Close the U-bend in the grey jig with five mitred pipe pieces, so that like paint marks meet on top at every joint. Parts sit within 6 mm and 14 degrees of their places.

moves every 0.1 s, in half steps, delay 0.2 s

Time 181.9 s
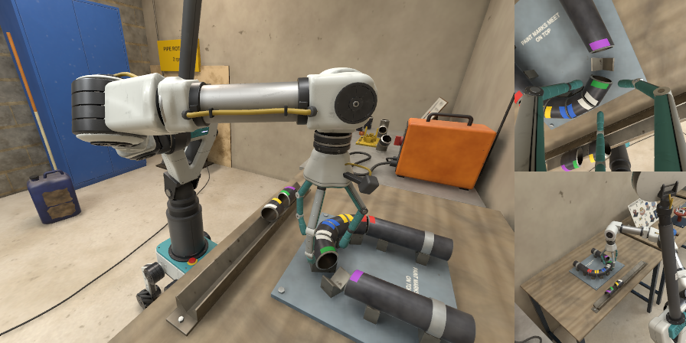C523 R528575346503600501400503502080t500453699i540523699m460524700e436511348

R490460591498408501500
R490478600499384503500
R490488602499372503500e516504504
R492494606499366503500e522502505
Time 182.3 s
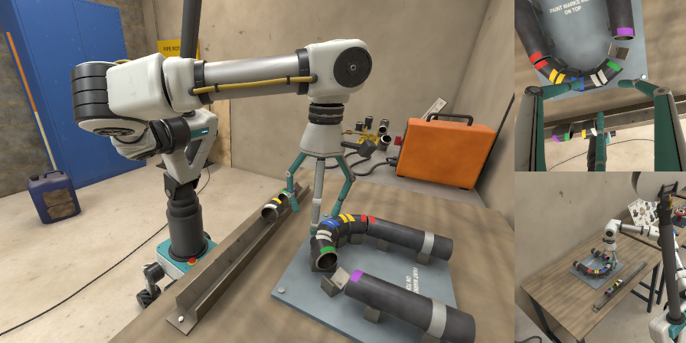C523 R527567359503600501408503460080t500453699i540523699m460524700e437508350

R490496607499364503500
R490498607501364502500
R489500605500364500500
R491498604500364500500e530510510
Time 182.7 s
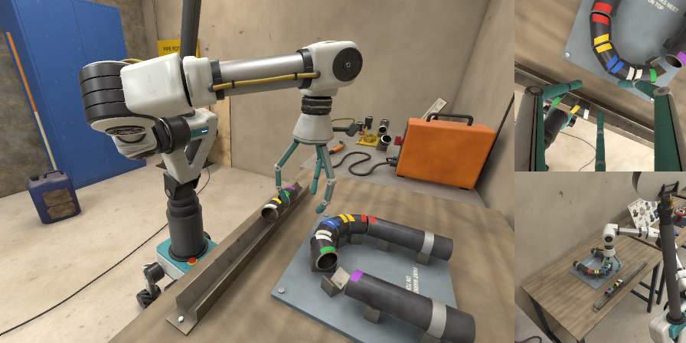C523 R525567376500600501460501408080t500453699i540523699m460524700e440508351

R489500605500364500500e534506514
R490504607498364501500
R490512602500368500500
R491522585500382500500
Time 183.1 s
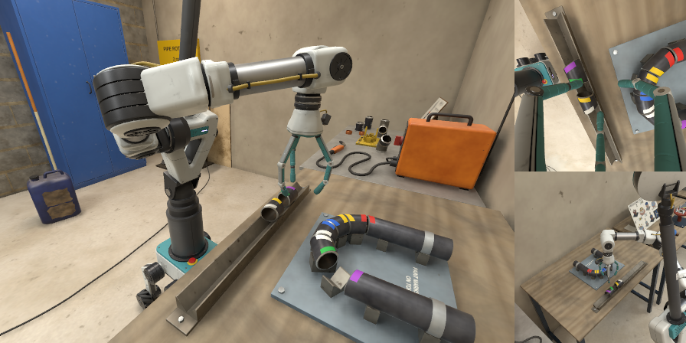C523 R524567392499600501534501406080t500453699i540523699m460524700e445509353

R492528564500402500500
R496526540500432500500
R496518521500458500500
R499508510
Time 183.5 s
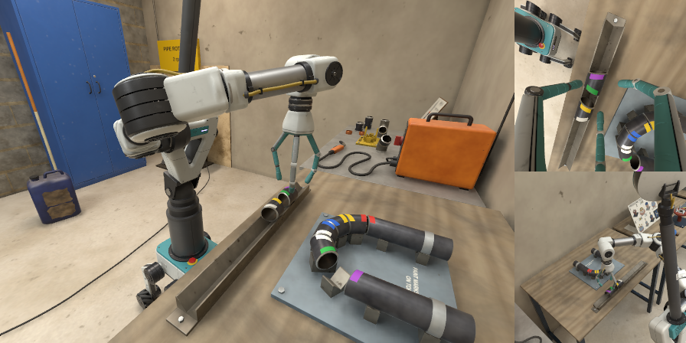C523 R522571403499600500580500440080t500453699i540523699m460524700e450513355

hold
hold
hold
hold
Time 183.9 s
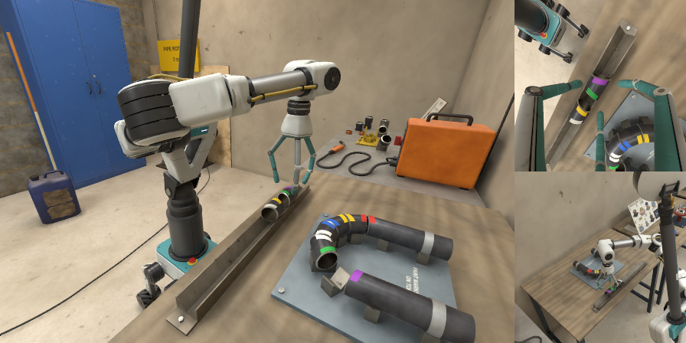C523 R522573404499600500585500447080t500453699i540523699m460524700e451514355

R499510503
R499524503
R499540503e497516490
R501546502i499500500
R501544502t500505499i494496499m506496499
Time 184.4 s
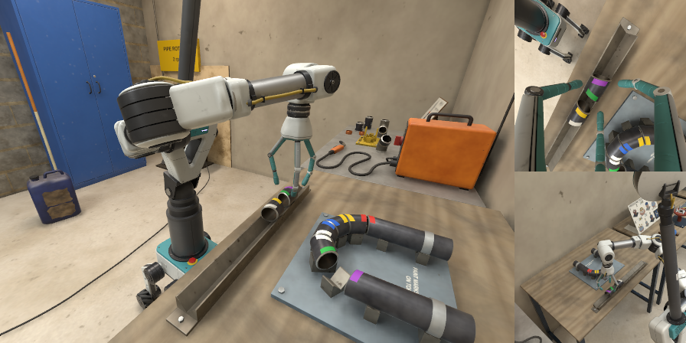C523 R522576404499600500585501447080t500453699i540523699m460524700e451515354

R501538502t500502500i498499500m502499500
R500528504t500507500i495497500m506497500
Rt500510501i492495501m508495501
R499508503t500503500i495497500m505497500
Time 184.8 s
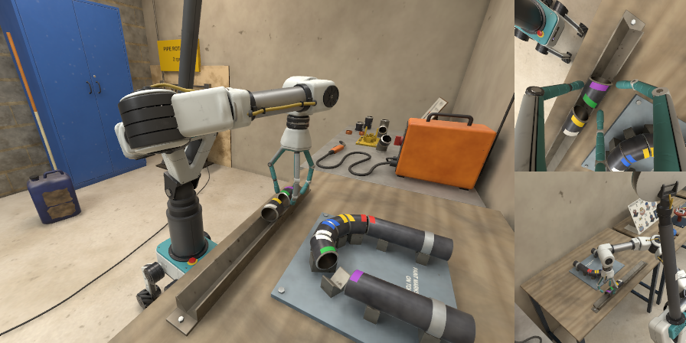C523 R522583404499600500585500447073t500457699i537521699m463522699e451518353

Rt500506499i492495498m508495498
R501502502t500511497i488493496m512493496
Rt500513498i487492497m513492497
Rt500518497i487491497m513491497
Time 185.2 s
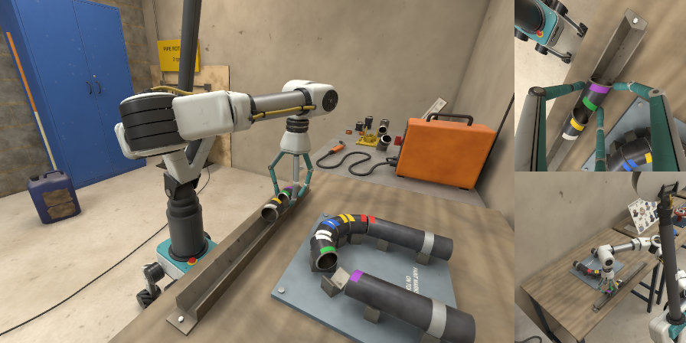C523 R522584404499600500585501447057t500460699i528517698m473517698e451519353

Rt500518497i492490498m508490498
Rt500517497m505490498
Ri496489499m504489499
R501492502
R501480502
R500456500i496488498m503488498
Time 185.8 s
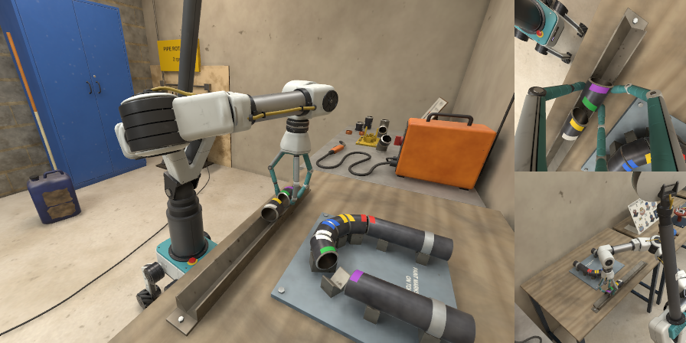C523 R522584404499600500585501447050t500460699i523516698m478516698e451519353

R499422498
R498402478499506498500
R500394446499518498500i498487498m502488498
R503412409500542500500e460468492
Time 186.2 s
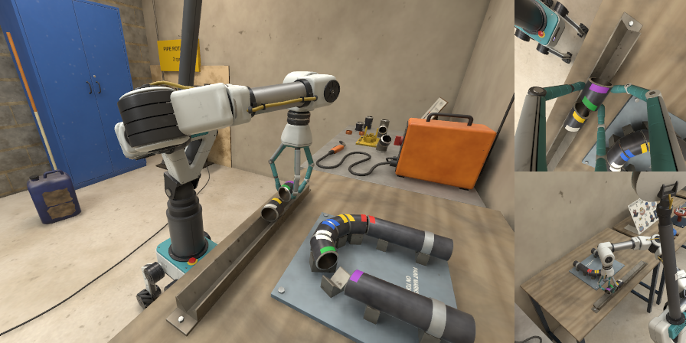C523 R523575403500600500585500447051t500460699i523516698m477516698e450515354

R505438382500572500500
R505466366500598500500
R506484356500614500500i499487498m501487498
R506492351500622500500
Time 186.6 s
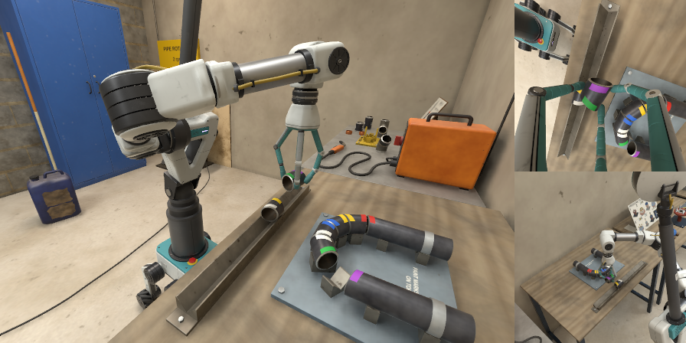C523 R523563386500600500563500422051t500460699i523515698m477516698e444510352

R506496351500624500500e475504485
R505496354497626499500e480500491
R505496354497626499500e488498496
R507496353497626499500
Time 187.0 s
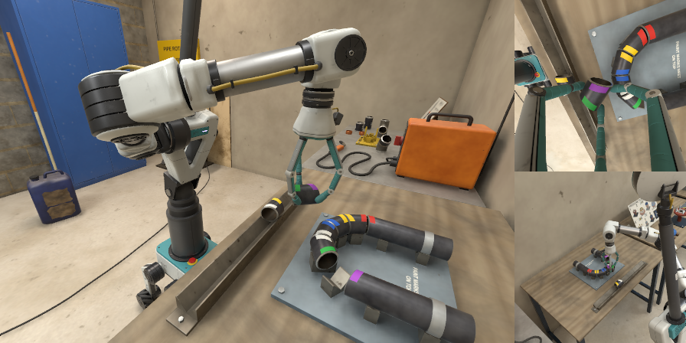C523 R525563362500600501500501400051t500460699i523515698m477515698e438511349

R507500353497626499500
R510510367497618499500
R513524391497604499500
R514528426497578499500
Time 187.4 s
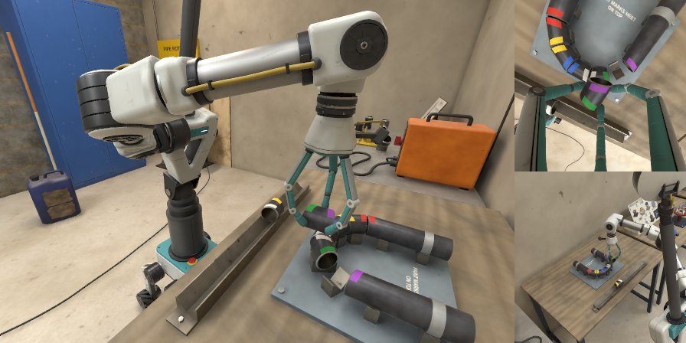C523 R526564336500600501430501429051t500460699i523515698m477515698e439511350

R511524460499550498500
R508514486499528498500
R503504498
R499500503
